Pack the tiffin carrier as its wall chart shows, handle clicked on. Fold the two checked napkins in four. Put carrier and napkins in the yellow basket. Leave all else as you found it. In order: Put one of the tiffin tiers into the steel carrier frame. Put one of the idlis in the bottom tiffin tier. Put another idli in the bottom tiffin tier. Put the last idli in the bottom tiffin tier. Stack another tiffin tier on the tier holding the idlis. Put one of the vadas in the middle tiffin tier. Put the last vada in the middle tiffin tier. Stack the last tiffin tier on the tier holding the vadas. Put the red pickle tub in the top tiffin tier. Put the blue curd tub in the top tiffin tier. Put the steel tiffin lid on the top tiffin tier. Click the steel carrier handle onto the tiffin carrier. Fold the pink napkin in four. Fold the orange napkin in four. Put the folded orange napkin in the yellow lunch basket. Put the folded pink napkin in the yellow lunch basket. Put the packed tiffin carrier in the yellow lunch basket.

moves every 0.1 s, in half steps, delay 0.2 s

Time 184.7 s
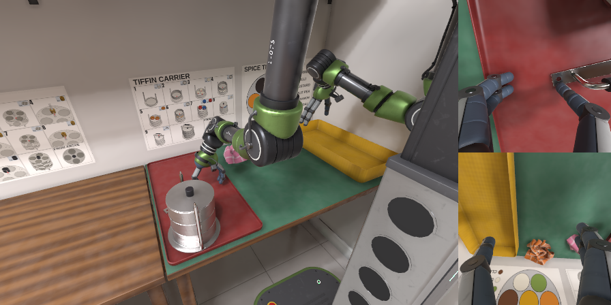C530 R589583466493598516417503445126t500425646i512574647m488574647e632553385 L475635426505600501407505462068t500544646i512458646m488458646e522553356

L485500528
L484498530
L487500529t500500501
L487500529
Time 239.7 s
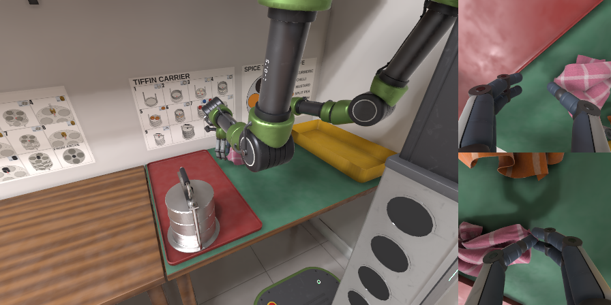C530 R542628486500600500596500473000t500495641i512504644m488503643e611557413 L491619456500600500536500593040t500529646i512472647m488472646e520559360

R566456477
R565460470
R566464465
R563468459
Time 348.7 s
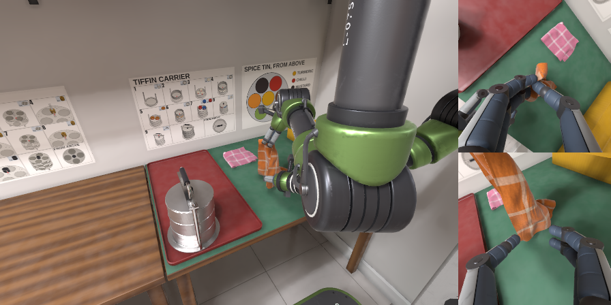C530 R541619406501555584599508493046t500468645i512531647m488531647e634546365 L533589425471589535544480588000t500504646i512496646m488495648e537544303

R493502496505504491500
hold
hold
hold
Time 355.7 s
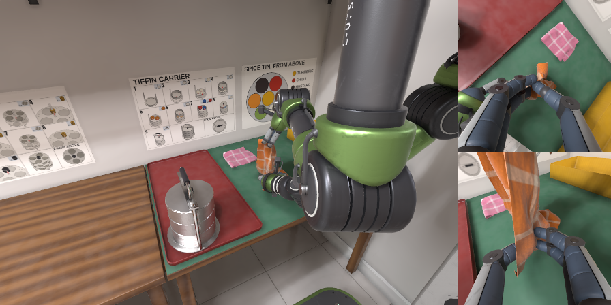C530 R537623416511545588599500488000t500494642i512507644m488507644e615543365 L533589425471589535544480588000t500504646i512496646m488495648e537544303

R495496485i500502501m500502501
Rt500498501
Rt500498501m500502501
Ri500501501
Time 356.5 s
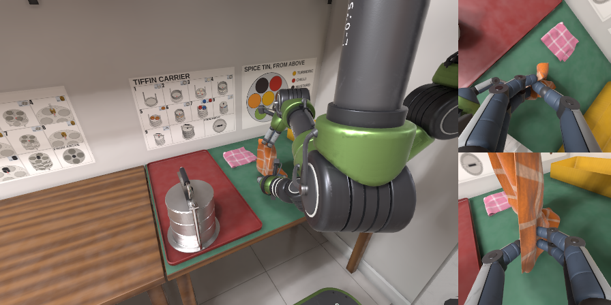C530 R535622413511545589599500488002t500490644i512509646m488510646e613542364 L533589425471589535544480588000t500504646i512496646m488495648e537544303

hold
Rt500499500i500501500m500501500
Rt500497501i500503500m500503500
Rt500495501i500505500m500504500
Rt500495501m500504501
Ri500503500
hold
R502498497i500501500m500501500
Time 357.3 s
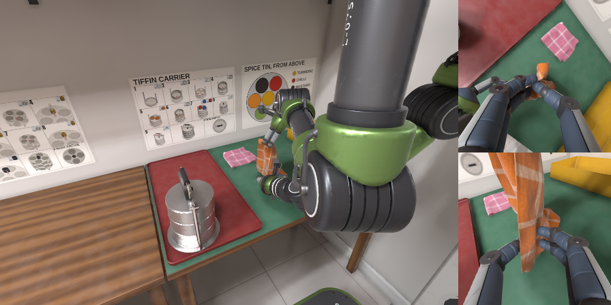C530 R535622413511545588599500488012t500485646i512514646m488514647e613542364 L533589425471589535544480588000t500504646i512496646m488495648e537544303

R502496492
R500494488
R499494486
R499494486
R499494486
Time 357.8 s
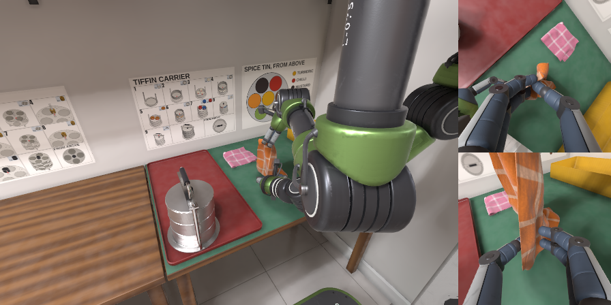C530 R535622412511545588599500488013t500484646i512515646m488515647e614542364 L533589425471589535544480588000t500504646i512496646m488495648e537544303

R500496488
hold
R502498497
hold
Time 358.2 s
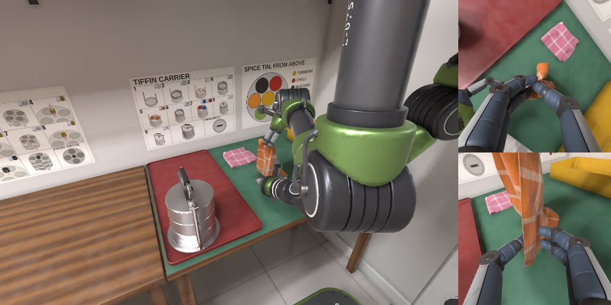C530 R535621410511545589599500488013t500484646i512515646m488515647e614542363 L533589425471589535544480588000t500504646i512496646m488495648e537544303

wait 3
Rt500506500i500496500m500495500
hold
Rt500506500i500496500m500495500
Rt500506500i500495500m500494500
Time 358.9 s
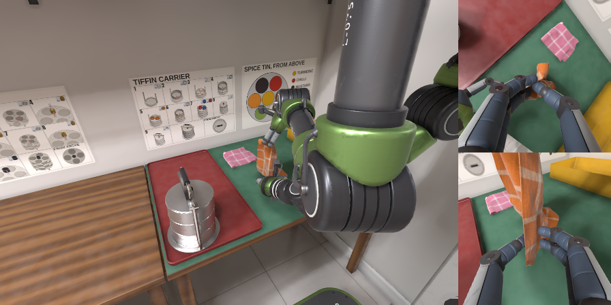C530 R535621410511545588599500488009t500487646i512513646m488513647e614542363 L533589425471589535544480588000t500504646i512496646m488495648e537544303

Rt500506500m500495500
Rt500506500i500495500m500494500
Rt500506500i500495500m500494500
Ri500495500m500494499
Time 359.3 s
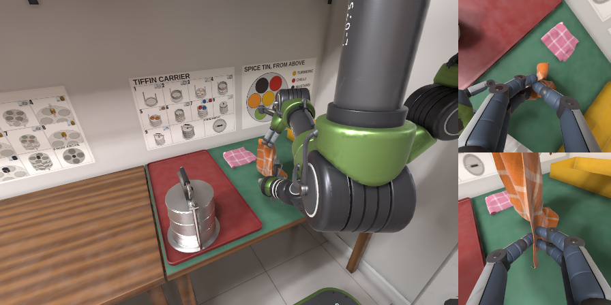C530 R535621410511545588599500488000t500494646i512508647m488507647e614542363 L533589425471589535544480588000t500504646i512496646m488495648e537544303

Rt500503499i500494500m500493499
Ri500493499
Rt500512494i500492496m500490495
Rt500520489i500487493m500484492
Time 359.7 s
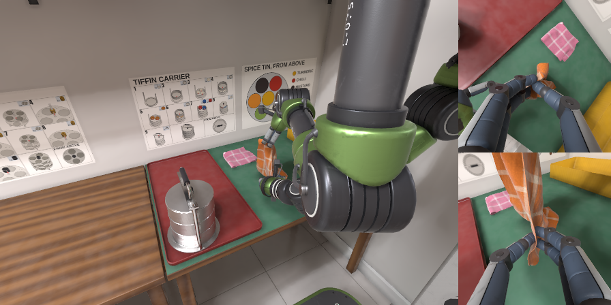C530 R535621410511545588599500488000t500494647i512506648m488506649e614542363 L533589425471589535544480588000t500504646i512496646m488495648e537544303

Rt500526485i500482490m500480489
hold
Ri500483491
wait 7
R506496501499494502500 L499496497501500498500
R509492505495490504500 L497494498
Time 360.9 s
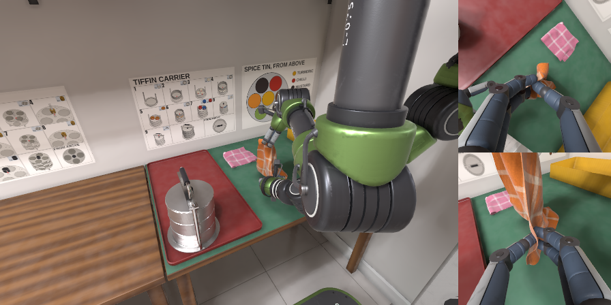C530 R535621410511545588599500488000t500497646i512505647m488504648e614542363 L533589425471589535544480588000t500504646i512496646m488495648e537544303

R514490508494486506500 L494492499502498497500
R514488508493482507500 L494490499500498496500
R515488509496482507500 L494490499501496494500
R515488509496480507500 L494488499
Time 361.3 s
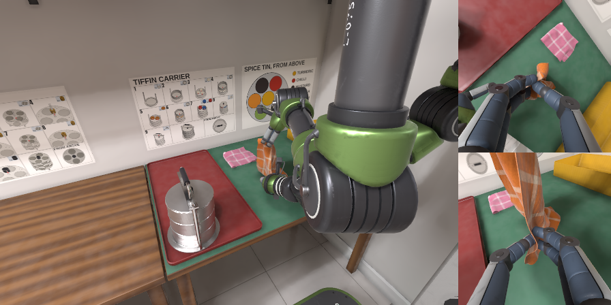C530 R536620411505548588600502493000t500497646i512505647m488504648e620544364 L532588425473589535543478588000t500504646i512496646m488495648e537544303

R513488510495480504500 L492488498500496496500
R514488511496480502500 L492488498501496494500
R514486511496480502500 L492488498
R515486509498478503500 L490488496501496494500
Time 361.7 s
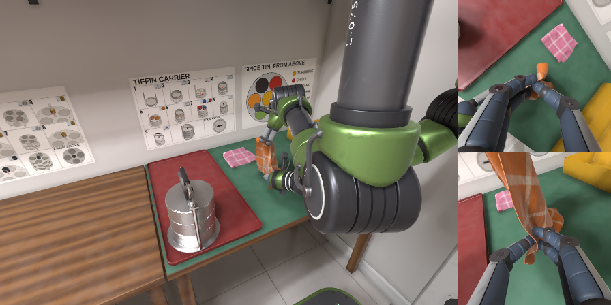C530 R538618413494550586600505504000t500497646i512505647m488504648e631545365 L530587424475590535541477588000t500504646i512496646m488495648e538544303

R514484511498478503500 L490488496501498494500
R516482512501476503500 L490488496501496494500
R516480512502476501500 L489486495501496494500
R519478511502474501500 L489486495501496494500
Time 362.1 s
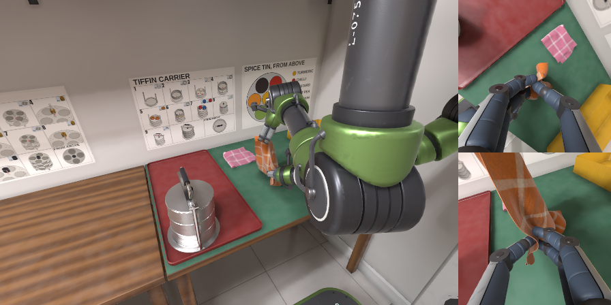C530 R540616414483552584598507516000t500497646i512505647m488504648e640546365 L529585424478591536538475589000t500504646i512496646m488495648e538544303

R517476510503472499500 L487484494501496494500
R516474512504472500500 L487484494502496492500
R516472512505470499500 L485482493502496492500
R516468512507470500500 L484482492502496492500
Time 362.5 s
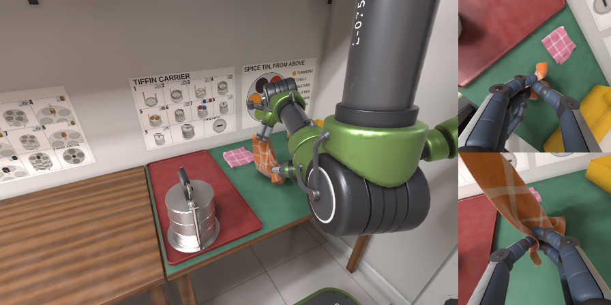C530 R542613417470551581595507531000t500497646i512505647m488504648e649545363 L527583424480591536535473590000t500504646i512496646m488495648e539544302

R517464510508468498500 L485482491502496492500
R515462509509468496500 L483480490502494492500
R515460509511466493500 L484480488501494491500
R514456508513466489500 L482480487501494491500
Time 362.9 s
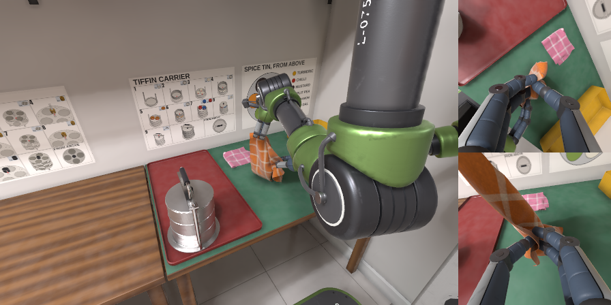C530 R544608419457549576588505547000t500497646i512505647m488504648e656544359 L524580423484592537531470590000t500504646i512496646m488495648e540544302

R512454507515464488500 L482480487501496491500
R512454507516464486500 L481482486502496492500
R511454509516464482500 L483482485502496492500
R509452508518466478500 L484482483501494491500
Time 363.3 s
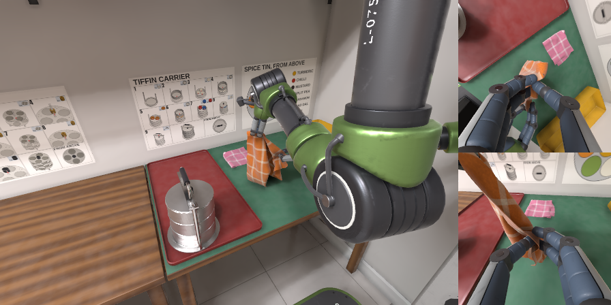C530 R546601420445546570577496564000t500498645i512505647m488504648e660543354 L521577421488592537527468591000t500504646i512496646m488495648e542544301

R507452507517466475500 L484482483501494491500
R507454504517468473500 L484482483501494491500
R506456506516468470500 L486482484502496492500
R504456505517470468500 L488484485502496492500
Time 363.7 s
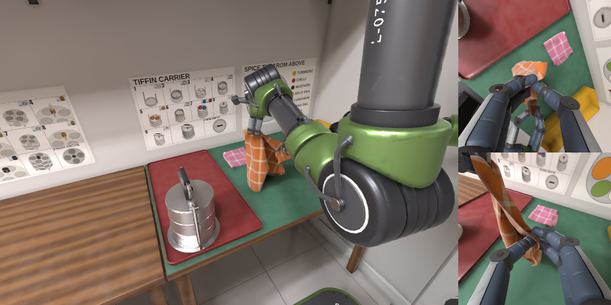C530 R547593421437547562561481577000t500498645i512504647m488505648e660542350 L518574418491592537523466591000t500504646i512495646m488495648e544543300

R502458504517474468500 L489486484502496492500
R501458503517476468500 L491488485501494491500
R498460503515478467500 L491488485501494491500
R498462503514480469500 L492490486
